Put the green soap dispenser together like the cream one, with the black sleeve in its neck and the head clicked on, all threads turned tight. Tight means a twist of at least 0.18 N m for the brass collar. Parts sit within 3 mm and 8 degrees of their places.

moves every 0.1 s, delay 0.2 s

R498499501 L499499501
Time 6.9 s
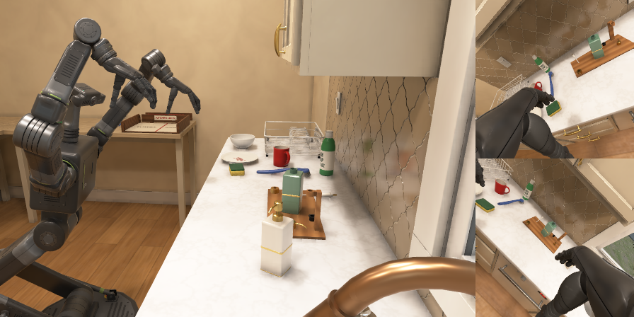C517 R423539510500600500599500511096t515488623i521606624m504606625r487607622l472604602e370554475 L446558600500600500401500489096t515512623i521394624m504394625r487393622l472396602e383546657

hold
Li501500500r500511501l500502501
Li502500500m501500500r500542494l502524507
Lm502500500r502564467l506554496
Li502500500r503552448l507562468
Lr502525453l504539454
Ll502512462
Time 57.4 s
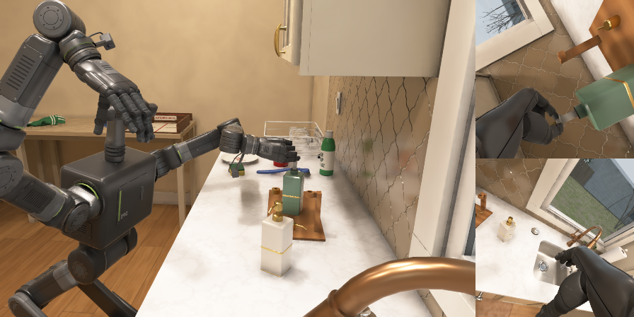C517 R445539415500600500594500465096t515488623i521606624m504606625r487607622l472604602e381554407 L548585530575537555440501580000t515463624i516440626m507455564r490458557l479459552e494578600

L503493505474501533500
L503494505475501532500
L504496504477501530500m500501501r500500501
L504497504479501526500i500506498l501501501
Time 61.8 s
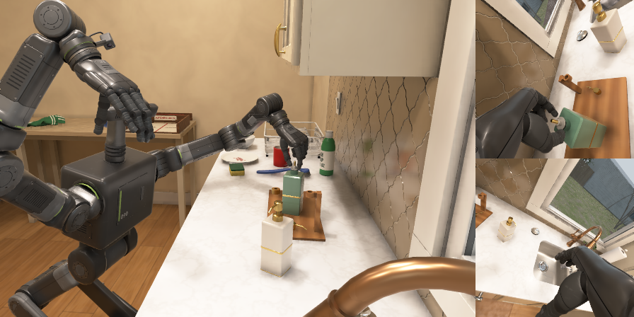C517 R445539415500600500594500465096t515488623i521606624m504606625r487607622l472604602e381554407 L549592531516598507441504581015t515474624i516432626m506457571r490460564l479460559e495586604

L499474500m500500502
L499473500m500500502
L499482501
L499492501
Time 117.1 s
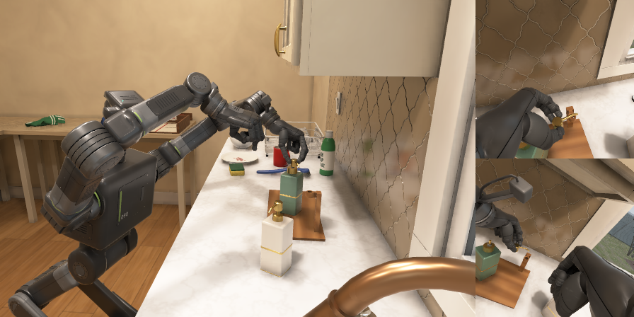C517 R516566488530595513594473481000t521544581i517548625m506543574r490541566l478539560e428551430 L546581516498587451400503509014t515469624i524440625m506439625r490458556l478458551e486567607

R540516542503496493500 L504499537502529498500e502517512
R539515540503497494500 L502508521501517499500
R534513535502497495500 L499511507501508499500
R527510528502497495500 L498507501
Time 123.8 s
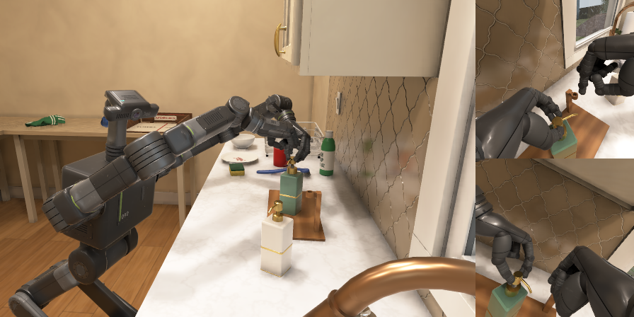C517 R542576514540589520592462486000t521544581i517547624m506543574r490541566l478539560e447561450 L548587532477587456418506556014t515468624i524439626m506439625r490457556l478458551e488581615

R491498495 L498499499498500498500t502482494i498511496m499510496
R480496489 L497499501495500495500t502483495m499509497
R465492483 L497499501494500495500t502484495i498510497
R453491477 Lt502485495m500508497
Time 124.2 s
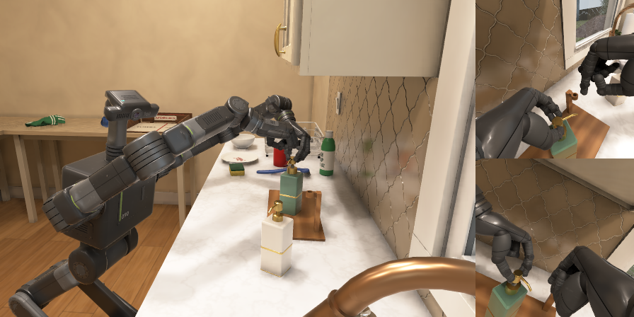C517 R539576512540589520592462486000t521544581i517547624m506543574r490541566l478539560e446560447 L548587532479586454418510556014t515468624i524439625m506439625r490457556l478458551e487582617

R452492476 Lt501492498i499505499m500504499
R461493480 Lt499500500i500501500m500500499
R474495488 L499499500t500501500i500499500m500499500
R488498495 Lt500501500i500499500m500498500
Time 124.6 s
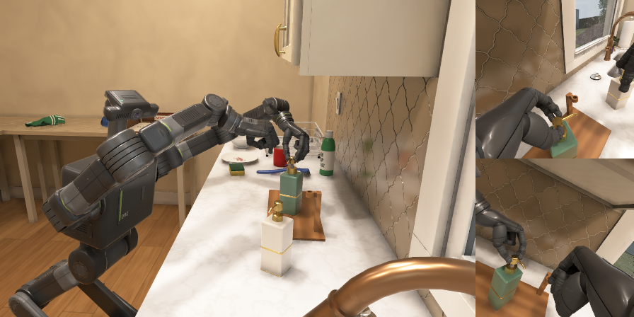C517 R522573504541589520591462486000t521544581i517547624m506543574r490541566l478539560e435556433 L548586532481585451418514556016t516469624i524439626m506439626r490457556l478458551e486583619

Lt500502500i500498500m500498500
Lt500503500i500498500m500497500
R498499499 L498494499t500507500i500491499m500492500r500502503l500501503
L499487500i500492499r500503504
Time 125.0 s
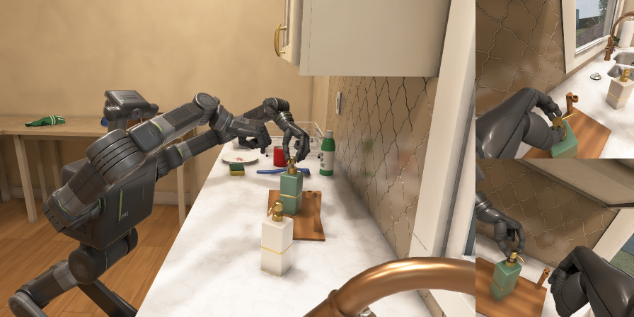C517 R519572503540589520592462486000t521544581i517547624m506543574r490541566l478539560e434556431 L548587533481585451418514556022t515472624i524436626m506435625r490457556l478458551e486583619

L499481501t500504500i500495499r500502507l501502506
L499478502l500501503
L496481508r500500504l500500503e496491500
L491487520r500500502l500500502
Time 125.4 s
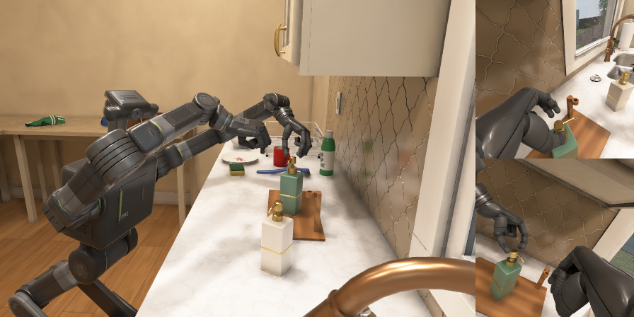C517 R519572502540589520592462486000t521544581i517547624m506543574r490541566l478539560e434556431 L548580533481585451418514556033t515477624i524429625m506429626r490460562l478460556e487581617

L485491535r500500502
L479491547r500500502
L479491547l500500501
L482492538
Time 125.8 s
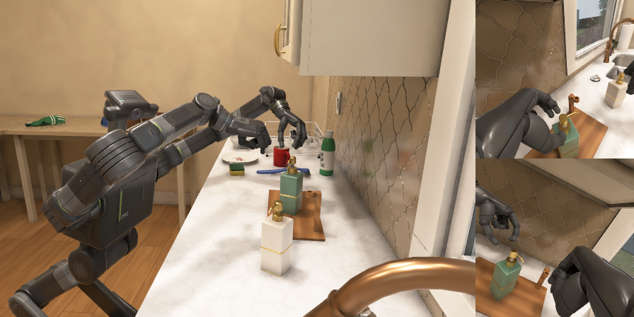C517 R519572502540589520592462486000t521544581i517547624m506543574r490541566l478539560e434556431 L543576546481585451418514556033t515477624i524429625m506429626r490460565l478460558e481582625

L488494523
L494497510l501501501
hold
hold
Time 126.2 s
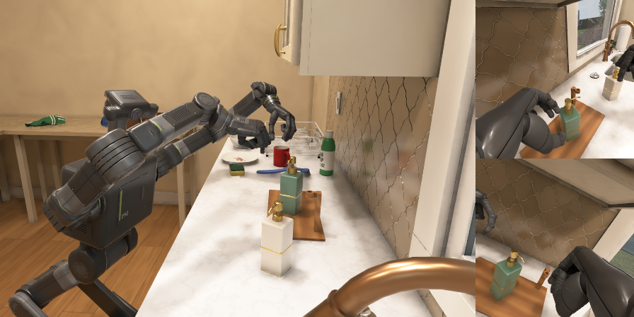C517 R519572502540589520592462486000t521544581i517547624m506543574r490541566l478539560e434556431 L538574557481585451418514556033t515477624i524429625m506429626r490460566l478461559e477584631

hold
hold
hold
hold
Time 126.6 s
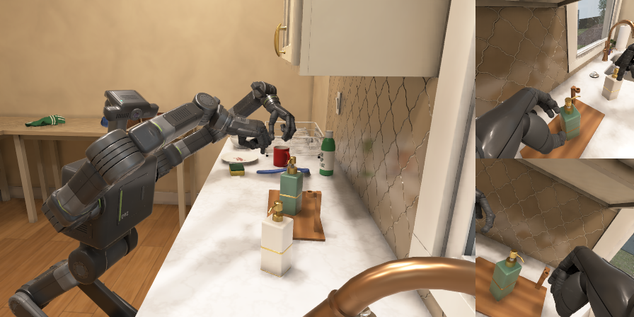C517 R519572502540589520592462486000t521544581i517547624m506543574r490541566l478539560e434556431 L538574557481585451418514556033t515477624i524429625m506429626r490460566l479461559e477584631

hold
hold
hold
hold
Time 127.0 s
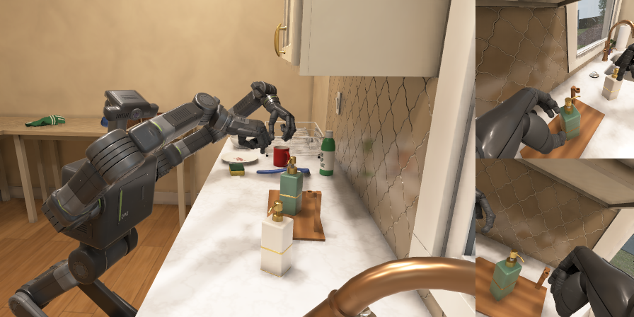C517 R519572502540589520592462486000t521544581i517547624m506543574r490541566l478539560e434556431 L538574557481585451418514556033t515477624i524429625m506429626r490460566l479461559e477584630

hold
hold
hold
hold
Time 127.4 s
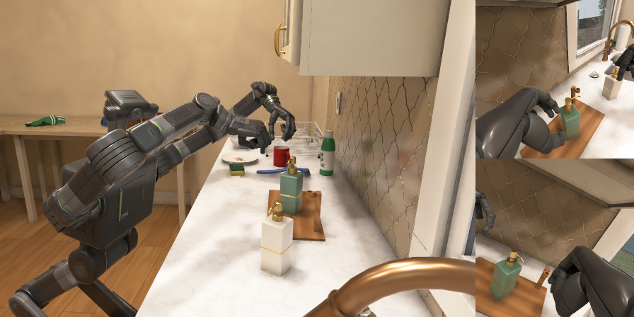C517 R519572502540589520592462486000t521544581i517547624m506543574r490541566l478539560e434556431 L538574557481585451418514556033t515477624i524429625m506429626r490460566l479461559e477584630

done
